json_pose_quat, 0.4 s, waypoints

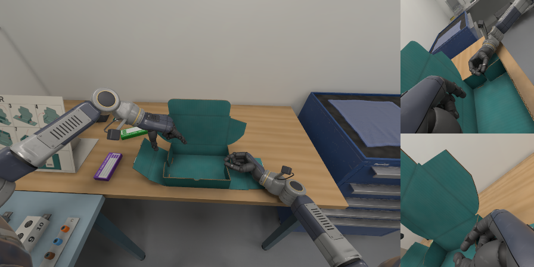R 487 -104 63, 4 100 -7, 100 -3 6, 0, tips 22 36 122, 18 56 123, 6 43 73, -10 40 64, -22 40 58. L 497 103 154, 3 -20 -98, -12 97 -21, 62, tips 15 5 125, 15 -99 125, 6 -44 74, -10 -40 66, -22 -39 59. Base. Camera 110 1 587, 71 0 -70, -1 -100 0
{"right": {"position": [0.487, -0.104, 0.063], "rotation": [0.459, -0.511, -0.523, -0.505], "gripper": 0.000, "thumb": [0.022, 0.036, 0.122], "index": [0.018, 0.056, 0.123], "middle": [0.006, 0.043, 0.073], "ring": [-0.010, 0.040, 0.064], "little": [-0.022, 0.040, 0.058]}, "left": {"position": [0.497, 0.103, 0.154], "rotation": [0.008, -0.059, 0.993, -0.103], "gripper": 0.062, "thumb": [0.015, 0.005, 0.125], "index": [0.015, -0.099, 0.125], "middle": [0.006, -0.044, 0.074], "ring": [-0.010, -0.040, 0.066], "little": [-0.022, -0.039, 0.059]}, "base": [0.000, 0.000, 0.000]}

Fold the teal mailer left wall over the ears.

{"right": {"position": [0.490, -0.107, 0.049], "rotation": [0.463, -0.517, -0.521, -0.497], "gripper": 0.016, "thumb": [0.016, 0.026, 0.124], "index": [0.015, 0.069, 0.125], "little": [-0.021, 0.040, 0.058]}, "left": {"position": [0.499, 0.102, 0.153], "rotation": [0.007, -0.059, 0.993, -0.103], "gripper": 0.070, "thumb": [0.015, 0.010, 0.124], "index": [0.019, -0.104, 0.124], "middle": [0.005, -0.062, 0.112], "ring": [-0.011, -0.048, 0.098], "little": [-0.021, -0.041, 0.081]}}
